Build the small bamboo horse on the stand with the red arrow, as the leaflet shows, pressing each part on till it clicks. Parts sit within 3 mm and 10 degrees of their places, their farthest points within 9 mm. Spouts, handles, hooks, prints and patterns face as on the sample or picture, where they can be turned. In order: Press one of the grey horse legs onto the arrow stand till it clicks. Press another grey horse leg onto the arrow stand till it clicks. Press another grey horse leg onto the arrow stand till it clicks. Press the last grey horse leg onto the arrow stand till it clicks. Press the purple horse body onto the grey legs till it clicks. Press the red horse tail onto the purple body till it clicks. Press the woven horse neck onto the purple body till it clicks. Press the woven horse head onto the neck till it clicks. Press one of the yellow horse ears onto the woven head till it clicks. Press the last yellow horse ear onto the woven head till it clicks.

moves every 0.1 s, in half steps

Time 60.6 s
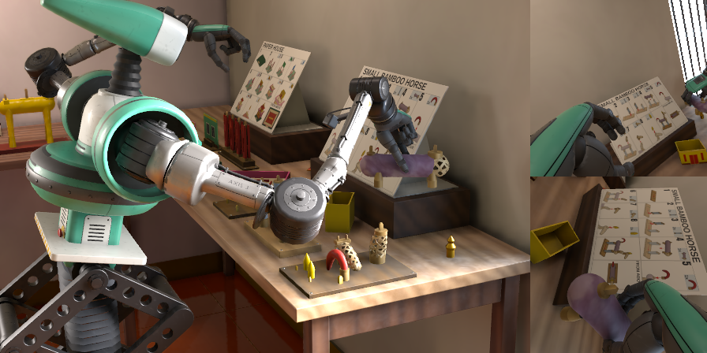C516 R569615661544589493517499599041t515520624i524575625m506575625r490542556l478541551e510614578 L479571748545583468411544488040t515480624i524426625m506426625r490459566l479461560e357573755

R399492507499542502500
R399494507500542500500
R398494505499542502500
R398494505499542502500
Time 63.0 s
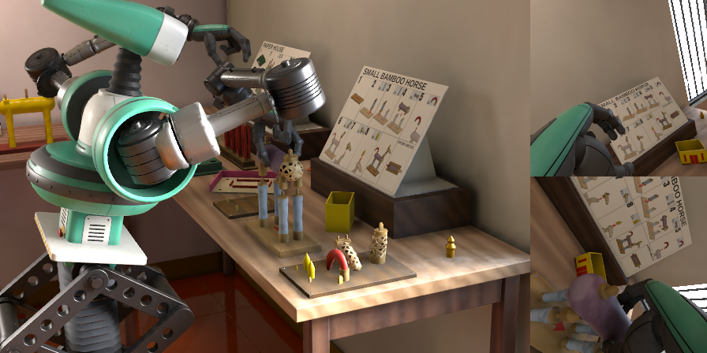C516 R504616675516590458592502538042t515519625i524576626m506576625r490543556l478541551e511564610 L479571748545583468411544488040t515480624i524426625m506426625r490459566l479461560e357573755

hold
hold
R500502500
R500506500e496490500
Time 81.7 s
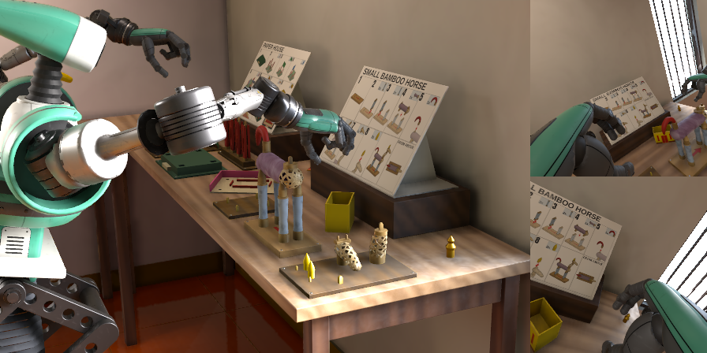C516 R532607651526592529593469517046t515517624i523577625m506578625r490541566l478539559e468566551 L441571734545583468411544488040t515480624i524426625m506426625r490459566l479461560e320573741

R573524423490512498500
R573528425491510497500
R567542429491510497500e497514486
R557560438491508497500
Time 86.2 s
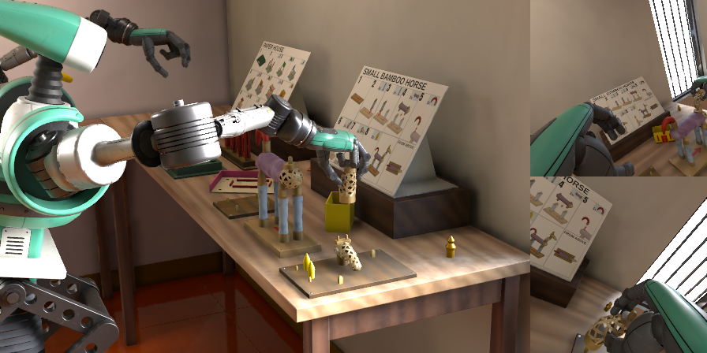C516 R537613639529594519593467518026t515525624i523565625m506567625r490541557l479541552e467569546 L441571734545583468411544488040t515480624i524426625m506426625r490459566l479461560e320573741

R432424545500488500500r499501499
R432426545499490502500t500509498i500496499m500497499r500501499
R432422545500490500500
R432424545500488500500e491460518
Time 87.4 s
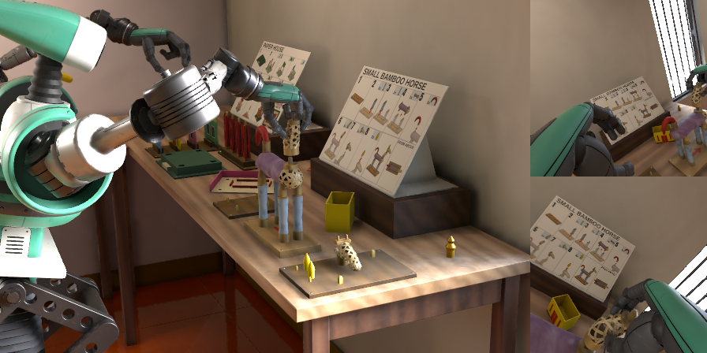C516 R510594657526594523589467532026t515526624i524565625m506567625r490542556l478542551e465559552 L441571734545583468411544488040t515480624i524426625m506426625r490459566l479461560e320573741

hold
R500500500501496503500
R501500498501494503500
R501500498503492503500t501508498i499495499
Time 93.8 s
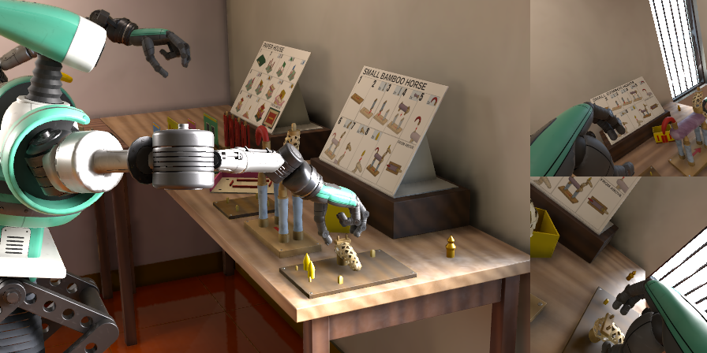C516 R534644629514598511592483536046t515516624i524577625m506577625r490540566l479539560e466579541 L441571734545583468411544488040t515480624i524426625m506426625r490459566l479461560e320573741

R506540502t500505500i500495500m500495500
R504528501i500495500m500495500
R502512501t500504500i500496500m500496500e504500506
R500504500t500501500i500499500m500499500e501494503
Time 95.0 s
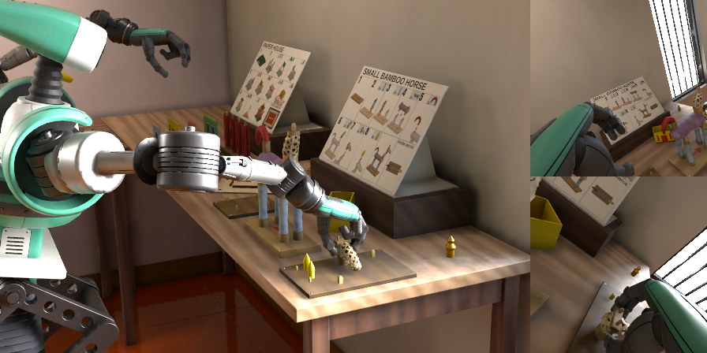C516 R535651629514598510592483536029t515525624i524569625m506568625r490540565l479539559e468581543 L441571734545583468411544488040t515480624i524426625m506426625r490459566l479461560e320573741

R500488500r500500497
R500474500i500494499m500495498r500500497l501500497
R499448502m499494498r500500497
R497424501r500500497l501501498
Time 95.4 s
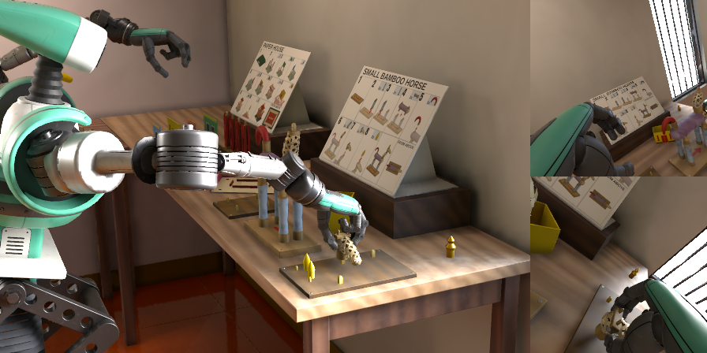C516 R535646629514598510592483536027t515525624i524568625m506567625r490540561l479539555e467579542 L441571734545583468411544488040t515480624i524426625m506426625r490459566l479461560e320573741

R496400505t500510498r500500497l500500498e487470489
R491390507e487462495 Le501502503
R486384516r500501498l500500498e489458500
R480388520e492460505
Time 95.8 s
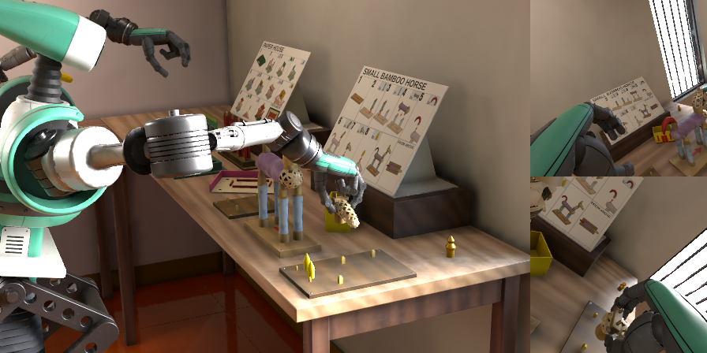C516 R534625631514598511592483536027t515525624i524568625m506567625r491540558l479539553e464573541 L441571734545583468411544488040t515480624i524426625m506426625r490459566l479461560e320573741

R477386528
R471390532498500499500r499501499l500501499
R463394537498498499500
R459396542498498499500
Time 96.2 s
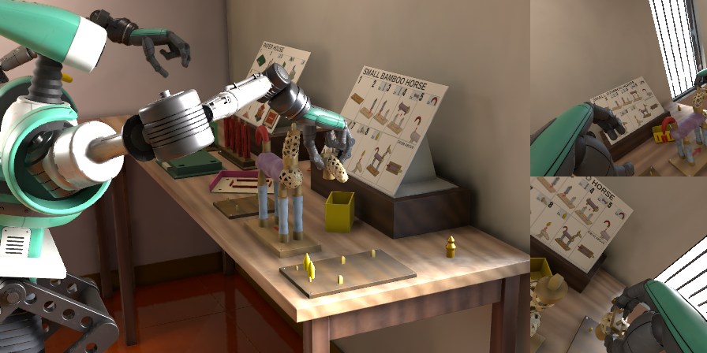C516 R528603637515598510591483537027t515525624i524568625m506567625r490541557l479540552e464565544 L441571734545583468411544488040t515480624i524426625m506426625r490459566l479461560e320573741

R455400547r500501499l500501499e498448535
R454402549498500499500e495444541
R453402551498500499500e494446545
R452410548496498499500e493452547
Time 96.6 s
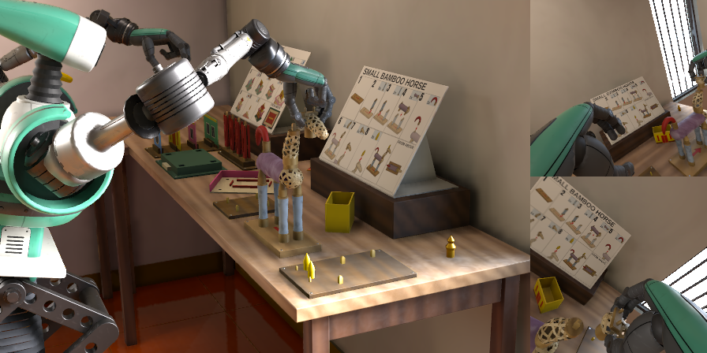C516 R519584646515598509591483538027t515525624i524568625m506567625r490542556l478541551e463555552 L441571734545583468411544488040t515480624i524426625m506426625r490459566l479461560e320573741

R458438544
R465474538
R479506522
R491520507
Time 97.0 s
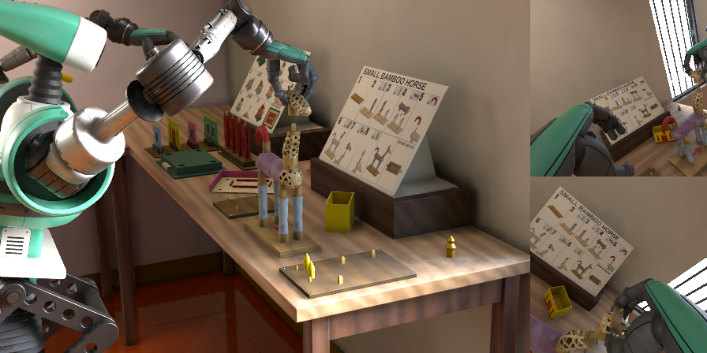C516 R512576654516598507591483539027t515525624i524568625m506567625r490542556l478541551e463550558 L441571734545583468411544488040t515480624i524426625m506426625r490459566l479461560e320574741

R500518500
Rt502511497i499495499r500501500
R500500500
hold
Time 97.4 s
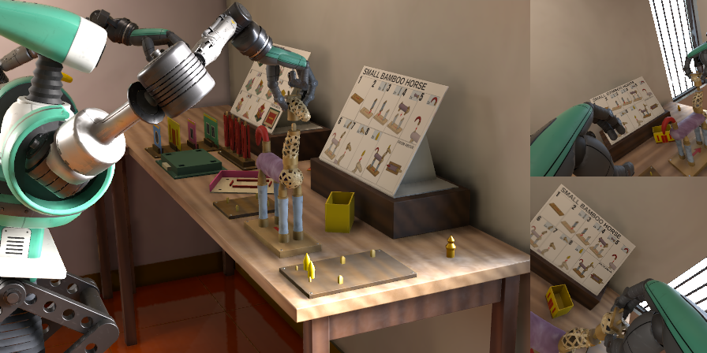C516 R512579654516599507591483539027t516525624i524568625m506567625r490543556l478541551e463550558 L441571734545583468411544488040t515480624i524426625m506426625r490459566l479461560e320574741

hold
R500500500501500498500
R498500499501500496500
R498500499501500496500
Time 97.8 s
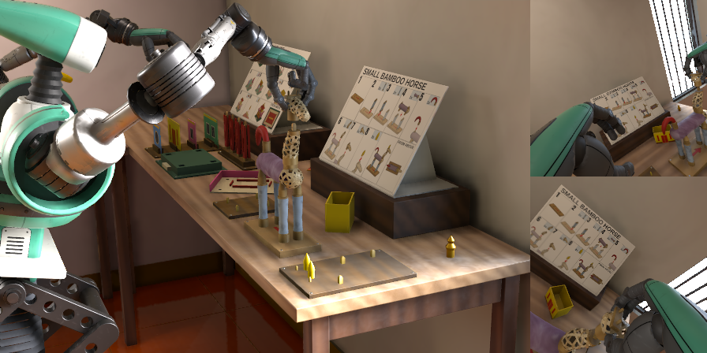C516 R512579654517598508590482539027t516525624i524568625m506567625r490543556l478541551e463550558 L441571734545583468411544488040t515480624i524426625m506426625r490459566l479461560e320574741

R498500499501500496500t500510498
R500504500
R501508498
R501512498
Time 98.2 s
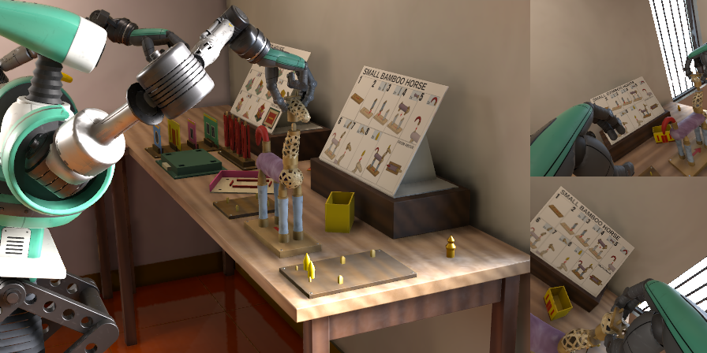C516 R512580654518598508590480539027t515525624i524568625m506567625r490543556l478541551e463551557 L441571734545583468411544488040t515480624i524426625m506426625r490459566l479461560e320574741

R500514500
R500514500
R500512500
hold
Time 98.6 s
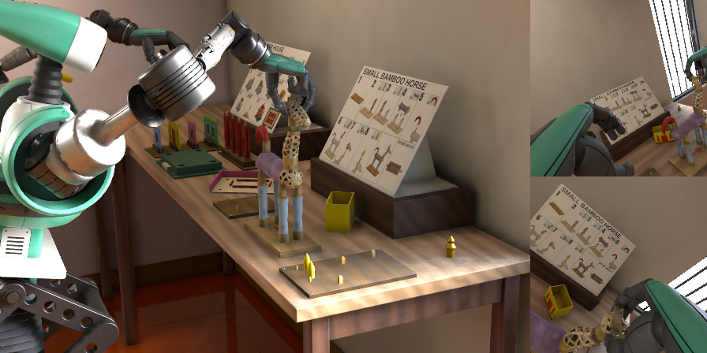C516 R512582654518598508590480538027t515525624i524568625m506567625r490543556l478541551e463552556 L441571734545583468411544488040t515480624i524426625m506426625r490459566l479461560e320574741

hold
hold
R500508500t501516496i499492498m500492497
R500514500t501520495i499490498m500491497
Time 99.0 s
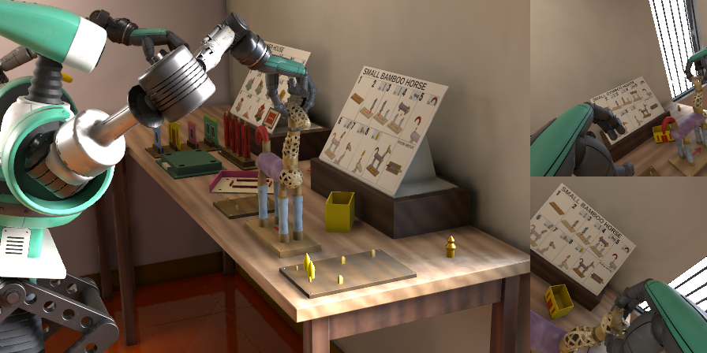C516 R512583654518598508590480538027t515526624i523568625m506567625r490543556l478541551e464552556 L441571734545583468411544488040t515480624i524426625m506426625r490459566l479461560e320574741

R500520500499500502500t502521494i499489497m500490496e500500500
R500520500
R502524501497500501500
R503524499
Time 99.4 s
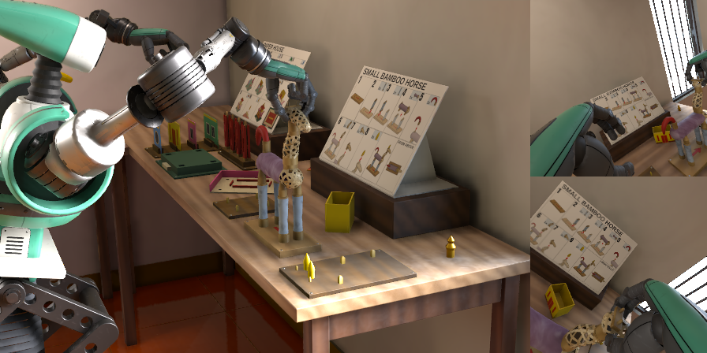C516 R512585654518598508590480538026t515526624i524567625m506567625r490543556l478541551e464552556 L441571734545583468411544488040t515480624i524426625m506426625r490459566l479461560e320574741

R503520499497500503500
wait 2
R502520501
hold
R502516501
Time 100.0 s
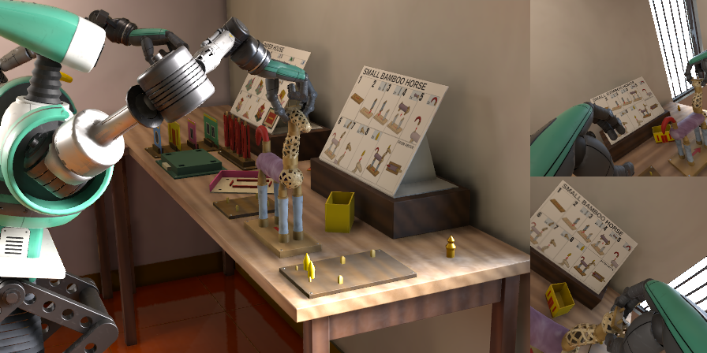C516 R512585654518598508590480538026t515527624i524568625m506567624r490543556l478541551e464552556 L441571734545583468411544488040t515480624i524426625m506426625r490459566l479461560e320574741

R502510501499500502500
R502504501
R500498500500500500500
R500496500t501510498i499494499m500495499
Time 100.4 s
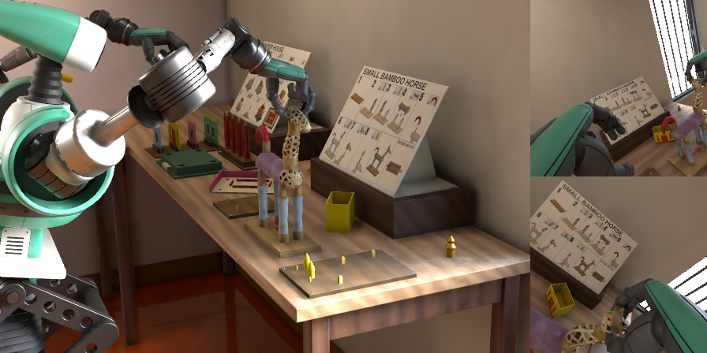C516 R512585654518598508590480538026t515526624i524568625m506567625r490543556l478541551e464552556 L441571734545583468411544488040t515480624i524426625m506426625r490459566l479461560e320574741

R500498500t500501500i500501500m500499500
R500500500t500499500m500501500
Rt500499500i500502500m500502500
Rt500499500i500502500m500502500
Rt500498500i500503500m500503500
R498494499t500491500i500508500m500509500r500499502l500500502
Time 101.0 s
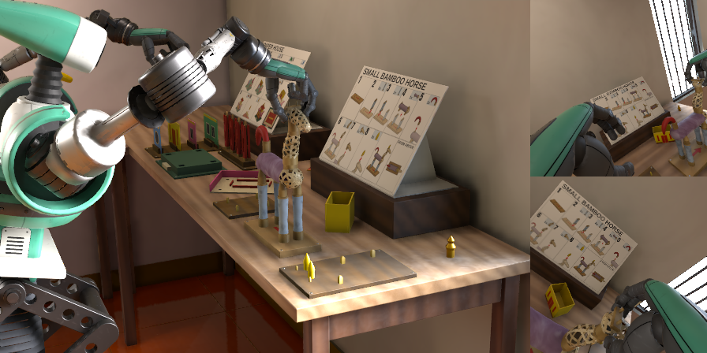C516 R512585654518598508590480538034t515523624i524572625m506571625r490543556l478541551e464552556 L441571734545583468411544488040t515480624i524426625m506426625r490459566l479461560e320574741

R496482499r500498506l500499503
R492460497i500505500r500499505l501498506
R487436495i500502500r500499503l500499504e486476503
R484412492r500500502l500500502e481468506
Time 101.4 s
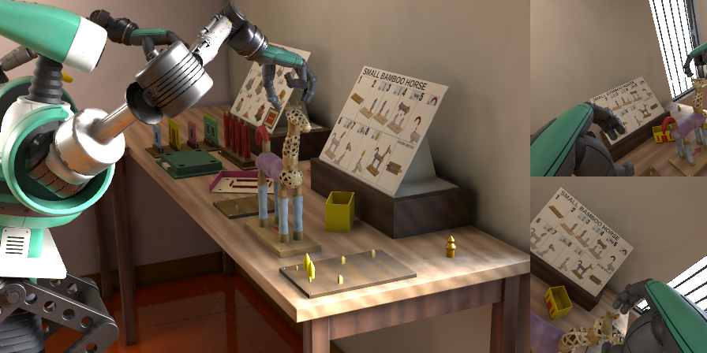C516 R510576653518598508590480538048t515515624i524578625m506578625r490541562l478540556e462550556 L441571734545583468411544488040t515480624i524426625m506426625r490459566l479461560e320574741

R480392490r500500502l500500502e485474512
R476386489r500500502e492482516
R476384489r500500502e492478523
R476384485500502500500r500500502l500500501e493478525
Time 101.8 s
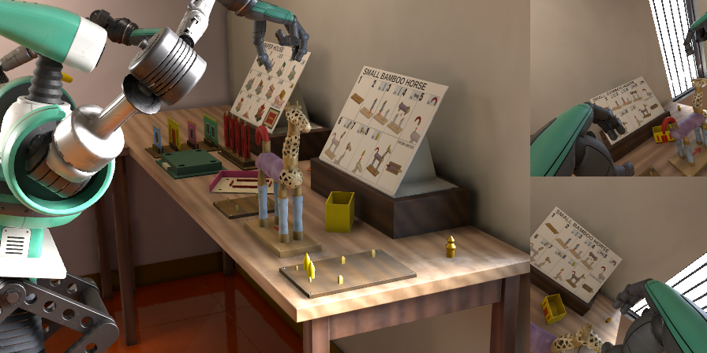C516 R506553651518598508590480538049t515515624i524578625m506578625r490541564l478540558e460545559 L441571734545583468411544488040t515480624i524426625m506426625r490459566l479461560e320574741

R473384481
R471398470504506501500t500506500i500495500m500495500r500499502l501499501
R467414451505510504500t500511500i500489500m500489500r500499501
R471466440507512505500t500502500i500499500m500499500
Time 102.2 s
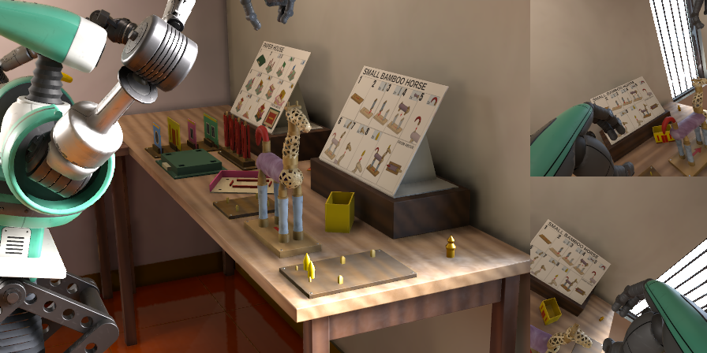C516 R499534644517598510592481534035t515522624i524571625m506571625r490540566l479539559e457541562 L441571734545583468411544488040t515480624i524426625m506426625r490459566l479461560e320574741

R481532437507512505500t500508499i499497500m500497499r500500499l500500499e506536443
R493588444506512507500t500502500i500496500m500496500r499500500l500501500
R503612452506512507500t500503500i500495500m500496500l500500501
R504616461506510507500t500502500i500496500m500496500r500500501l500500501
